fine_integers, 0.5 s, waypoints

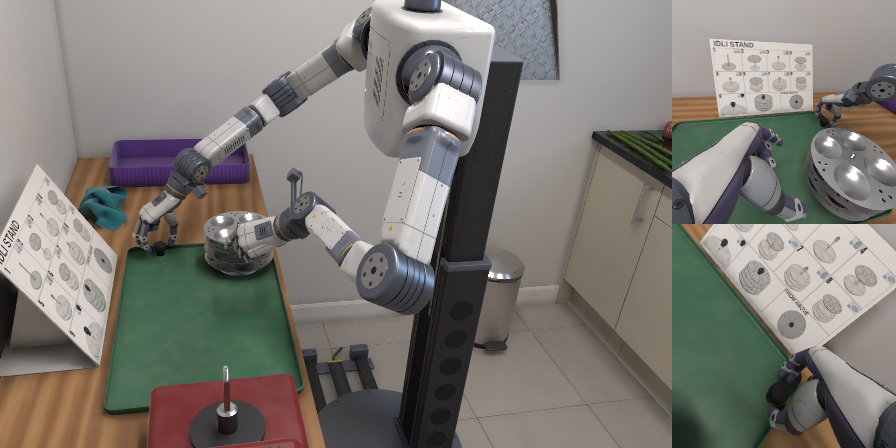R 604 -221 35, 0 0 -100, 94 35 0, 45, tips 15 17 124, 24 77 125, 6 77 125, -10 40 66, -22 39 60. L 386 -7 147, 7 -64 -77, -99 -11 0, 61, tips 15 5 124, 15 -98 125, 6 -44 74, -10 -41 66, -22 -39 60. Base. Camera 466 1201 862, -20 -86 -48, -98 19 6
60422,-22146,3532,17889,25798,54,4494,1499,1673,12439,2351,7678,12547,633,7656,12511,-975,4024,6583,-2159,3914,5984,38565,-724,14696,19323,-17242,7020,6077,1505,501,12397,1525,-9795,12541,642,-4357,7389,-1020,-4066,6628,-2164,-3894,5958,0,0,0

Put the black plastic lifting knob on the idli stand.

60422,-22168,3528,17889,25796,53,2724,1507,2450,12441,2350,6670,12548,630,6650,12512,-1060,4024,6584,-2141,3916,5997,38566,-719,14691,19325,-17244,7021,6097,1502,489,12400,1545,-9856,12544,643,-4371,7375,-1025,-4068,6577,-2140,-3889,5961,0,8,1
